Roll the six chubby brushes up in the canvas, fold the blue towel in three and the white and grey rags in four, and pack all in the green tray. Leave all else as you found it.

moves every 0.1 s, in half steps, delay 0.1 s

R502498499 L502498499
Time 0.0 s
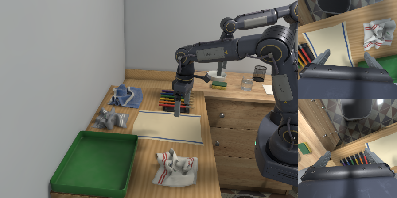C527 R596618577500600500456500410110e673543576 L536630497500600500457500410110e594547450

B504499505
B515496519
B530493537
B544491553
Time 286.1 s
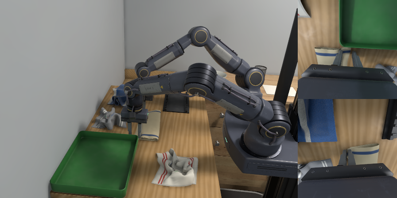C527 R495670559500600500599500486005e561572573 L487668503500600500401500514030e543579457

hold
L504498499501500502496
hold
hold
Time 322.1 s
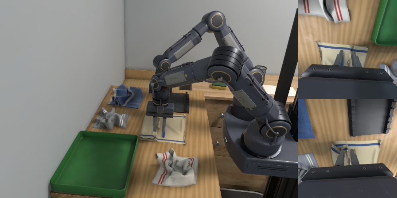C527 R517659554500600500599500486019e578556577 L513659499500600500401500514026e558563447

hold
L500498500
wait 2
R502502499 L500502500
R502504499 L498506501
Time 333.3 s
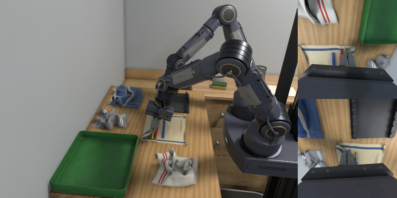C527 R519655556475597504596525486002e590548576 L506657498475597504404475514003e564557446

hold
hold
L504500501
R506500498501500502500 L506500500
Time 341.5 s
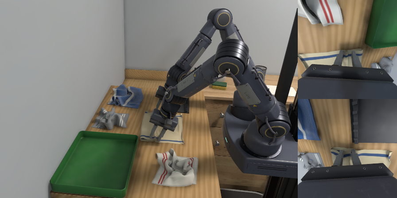C527 R517667556466594505593535486026e583551570 L509667497466594505407465513027e563558449

R506498498499500496500 L508498500499500496500
R512498499498500494500 L512498499498500494500
R516498500498500492500 L516496498498500492500
R522496498499500490500 L518494497499500490500
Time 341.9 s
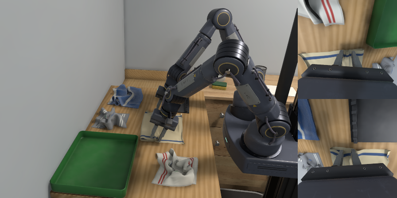C527 R518667556468595505594532486026e583551572 L510667497468595505406468513027e563558449

R526492497499500488500 L522492498499500488500
R531482494497500482500 L531484498497500482500
R537474492496500478500 L537474500496500478500
R545468490496498476500 L543468499498500476500
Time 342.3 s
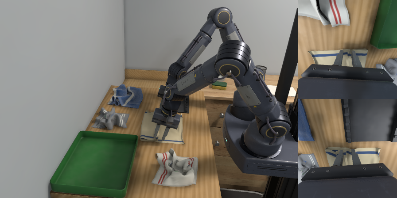C527 R524665555479598503597521486026e585550577 L516665496479598503403479514027e564558446

R549470489498498478500 L548470500498500478500
R553482488499500482500 L554482502497500482500
R554496485498502486500 L561496502498500486500
R551504488499500488500 L558504501499500490500
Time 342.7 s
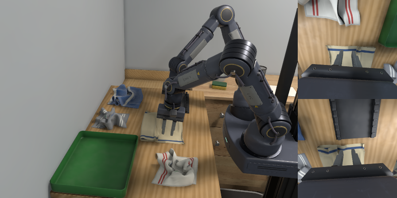C527 R534660553493600501599507486026e589549580 L526660496494600501401494514027e567556444

R545504490497500490500 L551504498497500490500
R531504492498500494500 L535502501
R519502495 L523502502499500496500
R510500497499500498500
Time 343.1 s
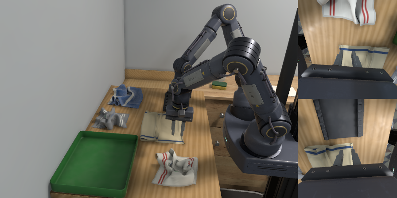C527 R541661551499600500599501486026e590548580 L534661496499600500401499514027e569555444

hold
hold
R502500499
hold
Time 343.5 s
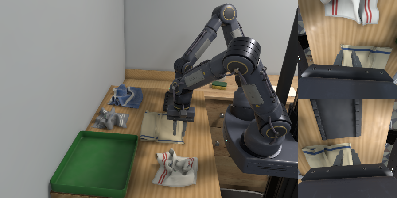C527 R542661550500600500599500486026e590548580 L535661496500600500401500514027e569555444

hold
R504502499 L502500501
R503504497 L505504503
R505508495 L508508508
R506510492 L511514511
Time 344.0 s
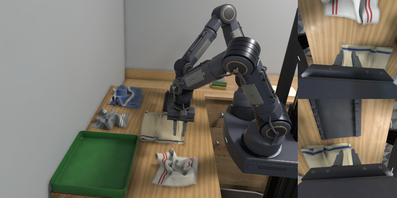C527 R542662550500600500599500486026e590548580 L536662497500600500401500514027e569555444

R509516489 L514518515
R509518487 L516522514
R508520490 L513520509
R505518495 L507516504
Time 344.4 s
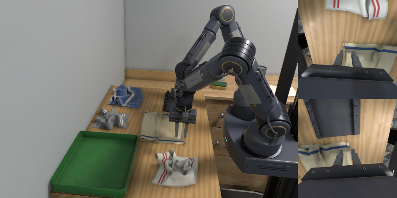C527 R544666547500600500599500486026e587549577 L539667500500600500401500514027e565556447

R503516497 L502514501
R502514499 L502514501
R502512501 L502512501
R501510502 L502508499
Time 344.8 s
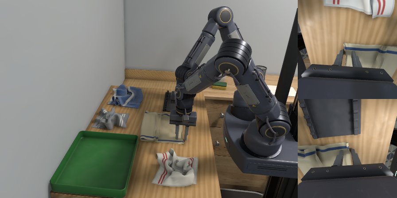C527 R544669547500600500599500486026e585551576 L539670500500600500401500514027e564557448

R502508499 L502506499
hold
R502502499
hold
L502502499
hold
R502502499500500500497 L502502499500500500497
